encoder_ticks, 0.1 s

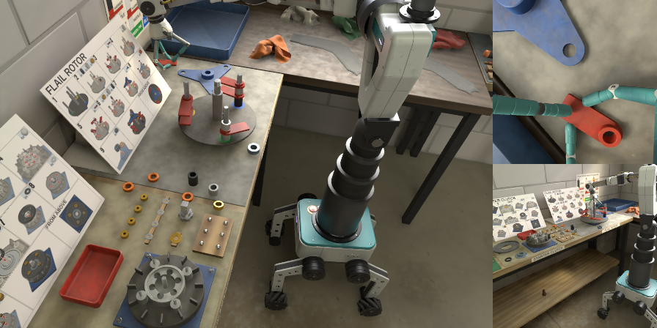R joints 86 31 -96 42 94 -89 4, 692 -416 782, -19 -2 -98, 97 13 -19, 25, tips 0 -11 159, 22 6 166, -23 6 165. Torso joints 306. Base. Camera 385 867 1624, -1 -68 -73, -100 -5 5
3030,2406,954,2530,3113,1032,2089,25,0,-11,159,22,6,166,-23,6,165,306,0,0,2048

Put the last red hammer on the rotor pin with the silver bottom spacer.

3037,2413,956,2544,3113,1027,2095,10,0,-11,160,5,2,157,-5,3,157,306,0,0,2048
